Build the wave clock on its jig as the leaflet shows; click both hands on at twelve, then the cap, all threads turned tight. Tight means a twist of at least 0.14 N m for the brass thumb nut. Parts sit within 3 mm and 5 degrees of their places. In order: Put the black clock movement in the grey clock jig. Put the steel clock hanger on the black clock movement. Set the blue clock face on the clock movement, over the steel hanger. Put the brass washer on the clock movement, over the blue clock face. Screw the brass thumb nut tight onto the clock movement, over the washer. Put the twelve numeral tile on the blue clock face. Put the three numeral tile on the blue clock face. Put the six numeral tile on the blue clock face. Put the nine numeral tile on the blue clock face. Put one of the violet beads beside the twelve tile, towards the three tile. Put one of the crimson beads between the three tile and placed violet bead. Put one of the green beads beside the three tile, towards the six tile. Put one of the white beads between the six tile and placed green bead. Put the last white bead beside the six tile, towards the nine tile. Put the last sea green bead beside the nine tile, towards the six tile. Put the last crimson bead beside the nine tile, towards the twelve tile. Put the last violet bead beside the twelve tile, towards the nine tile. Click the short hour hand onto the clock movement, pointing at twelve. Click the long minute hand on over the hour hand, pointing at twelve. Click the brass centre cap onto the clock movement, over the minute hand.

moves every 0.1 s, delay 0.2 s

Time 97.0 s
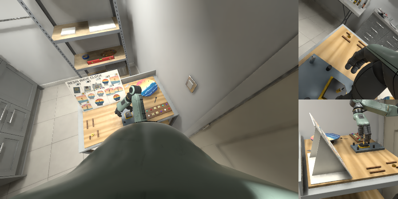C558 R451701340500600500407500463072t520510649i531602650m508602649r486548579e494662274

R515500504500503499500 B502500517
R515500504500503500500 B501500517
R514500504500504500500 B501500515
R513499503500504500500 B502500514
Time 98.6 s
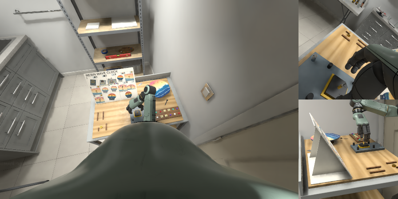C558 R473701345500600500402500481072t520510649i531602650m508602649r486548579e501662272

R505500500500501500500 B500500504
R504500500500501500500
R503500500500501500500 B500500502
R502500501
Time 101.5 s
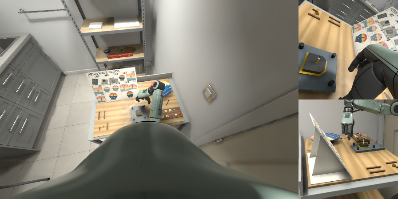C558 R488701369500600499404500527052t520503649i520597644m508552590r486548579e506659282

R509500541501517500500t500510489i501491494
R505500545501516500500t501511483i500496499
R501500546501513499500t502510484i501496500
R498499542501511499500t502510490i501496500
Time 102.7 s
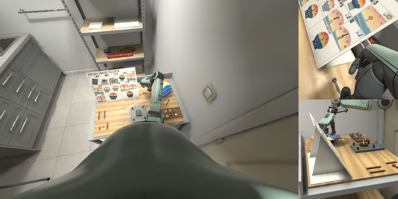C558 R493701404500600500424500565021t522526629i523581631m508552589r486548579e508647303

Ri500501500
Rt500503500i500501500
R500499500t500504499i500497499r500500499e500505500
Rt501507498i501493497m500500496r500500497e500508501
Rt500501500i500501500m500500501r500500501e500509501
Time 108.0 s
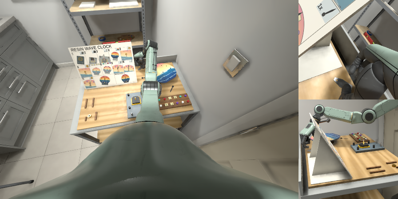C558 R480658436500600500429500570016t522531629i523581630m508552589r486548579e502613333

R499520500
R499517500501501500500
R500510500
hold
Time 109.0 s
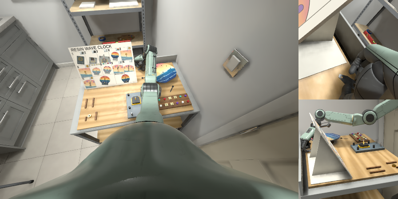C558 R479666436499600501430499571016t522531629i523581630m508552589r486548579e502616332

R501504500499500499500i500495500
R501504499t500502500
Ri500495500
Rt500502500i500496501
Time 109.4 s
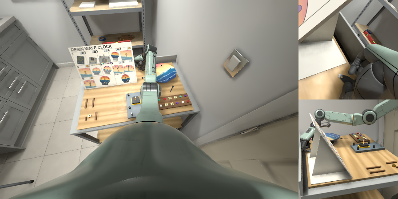C558 R479666437500600501430499571009t522536629i523578630m508552589r486548579e502615332

Rt500502500i500496501
Rt500502500i500496501
Rt500502500i500495500
Rt500502500i501495500
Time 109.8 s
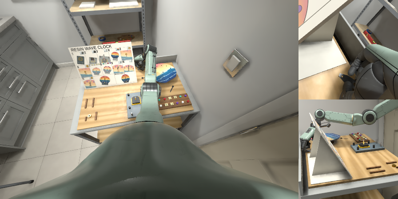C558 R479666437500600501430499572006t522538629i524575630m508552589r486548579e502615332

Rt500499499i500499499
Rt501501498i501497498m500500498r500500499
Rt501503498i501495498m500500496r500500496
Rt501504498
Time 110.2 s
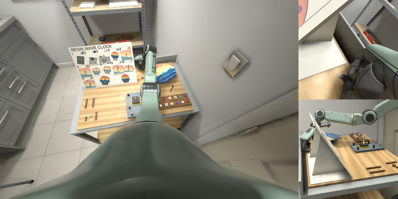C558 R479666437500600501430499572006t522538629i524574630m508552589r486548579e502615332

Rm500500496r500500496
Rt500505498m500500496r500500497
Rm500500496r500500497
Rm500500496r500501497
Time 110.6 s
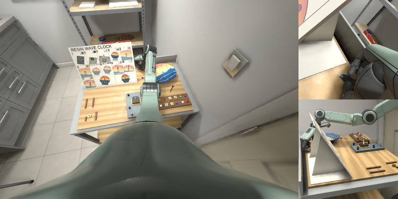C558 R479666437500600501430500571006t523538628i524574630m508552585r486548575e502615332

R501501499i501494498m500500496r500501497
R501497498
R502495495m500500497r500501497
R504495490
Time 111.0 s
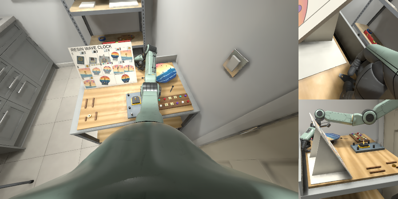C558 R479666436500600500430500571006t522538628i524574630m508552579r486549571e502615332

R505498486m500501498r500501498
R505500485
R504502488m500502499r500502499
R502505493
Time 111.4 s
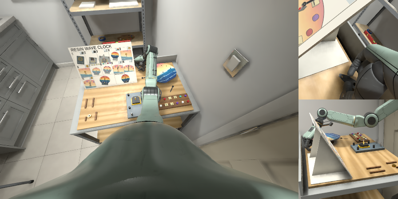C558 R481664431500600500430500571006t522538628i524574630m508553577r486550568e503620329

R501506497
hold
hold
Rt501504498i500496499
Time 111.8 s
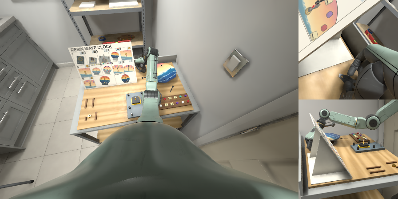C558 R482666429500600500430500571007t522538628i524574630m508554576r486552568e503625326

Rt500501500i500499500
Rt500499500i500501500
hold
Rt500498500i500502500
hold
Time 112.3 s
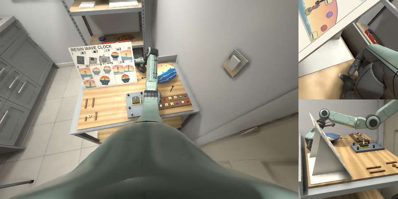C558 R482666429500600500430500571007t522538629i524574630m508554576r486552568e503625326

Rt500496500i500504500
Rt500492502i499508501m500499504r500498503
Rt500492502i498509501m500498508r500497507
Rt500493501i498508502m500498509r500497508
Ri498505501m500499508r500498508
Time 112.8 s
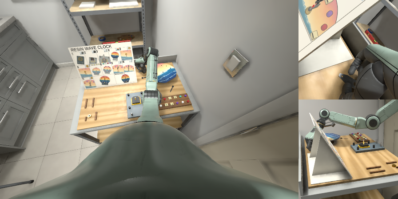C558 R482666429500600500430500571014t522533629i524579629m508554578r486551569e503625326

Rt500499500i499502501m500500507r500499506
R500500501t500502499i500499500m500500504
R501494503t500506499i500496500m500500499r500501499
R504487505t501507498i501494499m500500496r500500496
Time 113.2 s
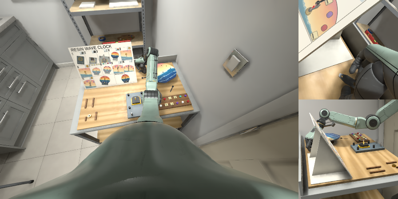C558 R482666429500600500430500571020t522528629i523583630m508552589r486548579e503625326

R508482509
R511482511t500498501i500502501m500500503r500500502
R508489508r500500504
hold
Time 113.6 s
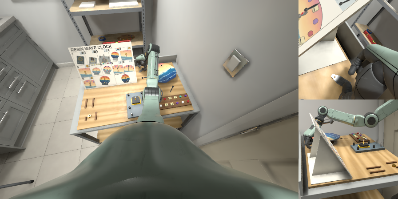C558 R484660432500600500430500571010t523535627i524577629m508552586r486548576e504621329

hold
hold
hold
hold
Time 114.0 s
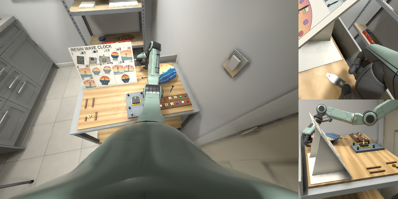C558 R486659433500600500430500571016t522531629i523581631m508552590r486548580e505618331

R499507500500499500500
R499514500500497500500
R499516500500497500500
R500513500500498500500
R500510500
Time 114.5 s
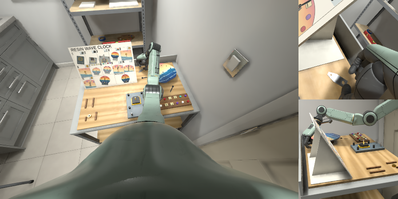C558 R485662433500600500428500570016t522531629i523581631m508552590r486548580e505618331

R500507500
hold
R500504499500500500500
Ri499501501
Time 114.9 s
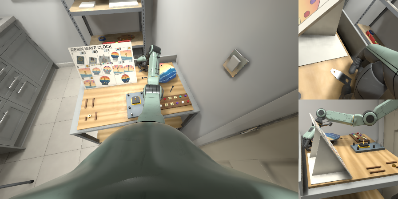C558 R485666433500600500427500569016t522531629i523581630m508552590r486548580e505618331

hold
Rt500502500i500499501
Rt500505500i500496501
hold
Rt500504500i500496501
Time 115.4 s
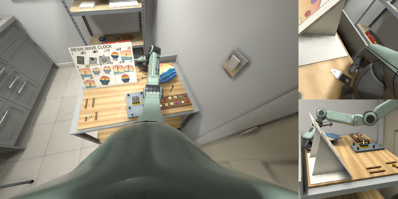C558 R485666433500600501427499569016t522531629i523581630m508552590r486548580e505618331

Ri501495500
hold
Rt500502500i501495500
Rt500502500i500495501
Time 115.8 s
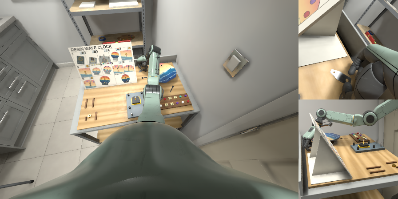C558 R485666433500600501427499569009t522536629i523577630m508552590r486548580e505618331

Rt500502500
Rt500502500i500495501
Rt500498500i500499500
Rt500500499i500498499m500500499r500500499
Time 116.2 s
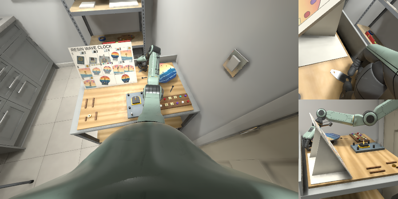C558 R485666433500600501427499569006t522538629i524574631m508552590r486548580e505618331

Rt501503498i501496498m500500496r500500497
Rt500506497i501493497r500500496
Ri501494498m500500496
Rm500500496r500500496
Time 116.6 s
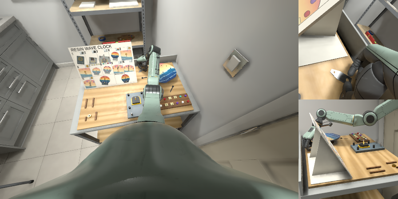C558 R485666433500600501427499569006t522537629i524573630m508552588r486548578e505618331

Rt501506498m500500496
Rm500500496r500500497
Rm500500496r500501497
R501503499
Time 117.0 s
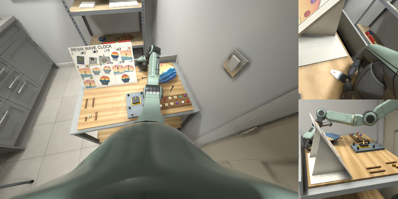C558 R485666433500600501427499569006t522538629i524573630m508552583r486548574e505618331

R501499499m500500496r500501497
R501495499
R500492499i501494498m500501497r500501497
R500488500
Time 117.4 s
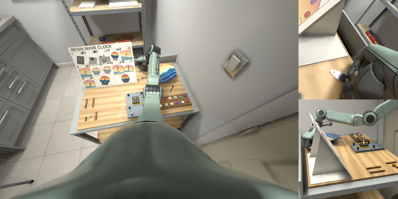C558 R485666433500600500427500569006t522537629i524573630m508552578r486549570e505618330

R500479500
R500470498500501500500m500501499r500502499
R503466492500506500500
R505467486500510500500
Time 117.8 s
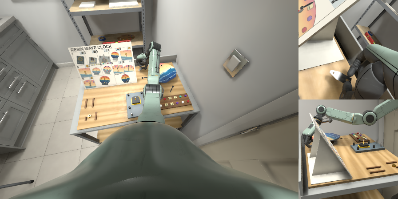C558 R485658433500600501427500569006t522537629i524573631m508553576r486550568e505617331

R507470481500513500500
R507475479499515500500
R506485482499513500500
R505493487499510500500
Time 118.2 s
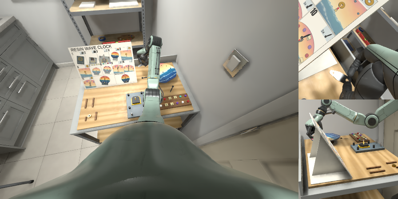C558 R488644426500600501440499580007t522537629i524573631m508554575r486552567e505622327

R503498493
R500500498499501500500
hold
R500500500
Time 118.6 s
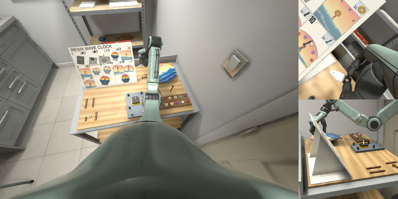C558 R489641421500600501450499587007t522537629i524573631m508554575r486552567e505628324

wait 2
R500501500
Re500499498
hold
Re500496497
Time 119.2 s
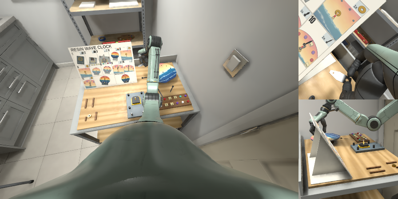C558 R489641421500600500450500587007t522537629i524573631m508554575r486552567e505628324

Re500495496
Re500494496
Re500494496
Re500493495
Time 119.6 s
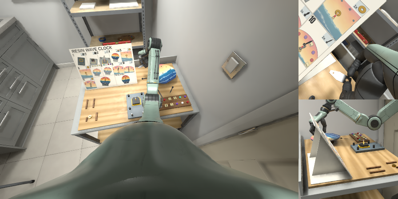C558 R489644421500600500450500587007t522537629i524573631m508554575r486552567e504629323

Re500493495
Re500492495
Re500490494
Re500489494
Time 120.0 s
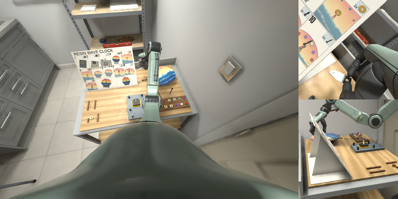C558 R489649421500600500450500587007t522537629i524573631m508554575r486552567e504630321

Re500489494
Re500488494
Re500487494
Re500487494
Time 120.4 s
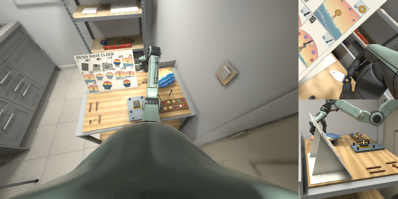C558 R489657421500600500450500587007t522537629i524573631m508554575r486552567e504633319

Re500487494
Re500486494
Re500485494
Re500485494
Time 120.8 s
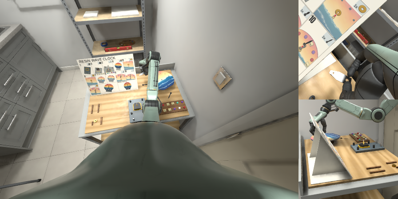C558 R489665421500600500450500587007t522537629i524573631m508554575r486552567e504636316

Re500485495
R500500500e500485495
Re500485496
Re500485496
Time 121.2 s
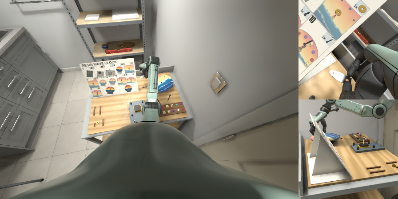C558 R489675421500600500450500587007t522537629i524573631m508554575r486552567e504638314

Re500484496
Re500483496
Re500483497
Re500483497
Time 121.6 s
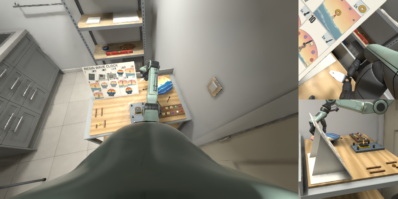C558 R489683421500600500450500587007t522537629i524573631m508554575r486552567e504639313

Re500483498
Re500482498
Re500481498
Re500481499
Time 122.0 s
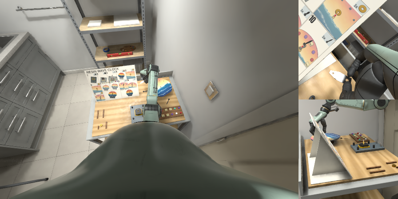C558 R489692421500600500450500587007t522537629i524573631m508554575r486552567e504640312

Re500481499
Rt500505498i501493497e500480500
Re500479501
R500499500e500479501
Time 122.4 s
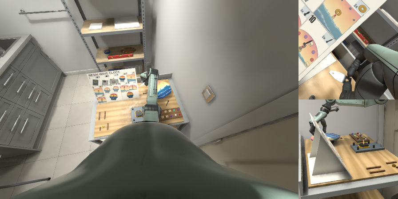C558 R489701421500600500450500587007t522537629i524573631m508554575r486552567e504640312

Re500481501
Re500484502
Re500486502
Re500488502
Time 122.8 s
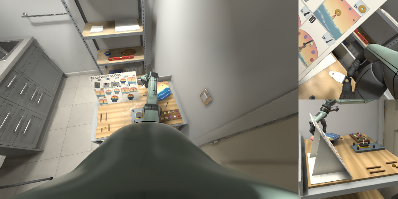C558 R489709421500600500450500587007t522537629i524572631m508554575r486552567e504640312

R500499500e500489501
Re500490501
hold
Re500494501
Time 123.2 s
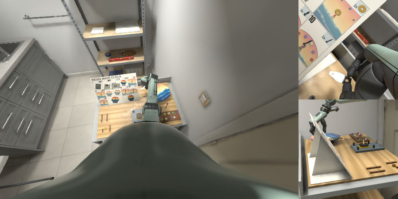C558 R489714421500600500450500587007t522537629i524572631m508554575r486552567e504639313

R500499500
hold
hold
hold
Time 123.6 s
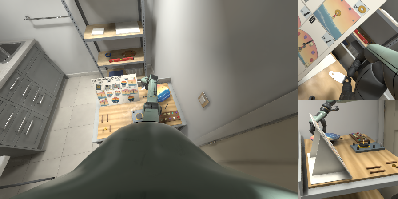C558 R489716421500600500450500587007t522537629i524572631m508554575r486552567e504638314

R503500493500505500500
R505500485500511500500
R507499478500515500500
R509498475500518500500
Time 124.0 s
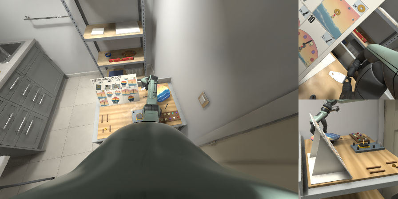C558 R490717419500600500455500589007t522537629i524572631m508554575r486552567e504640311

R509499474500519500500
R509500474500519500500
R509501475500519500500
R508501475499519500500
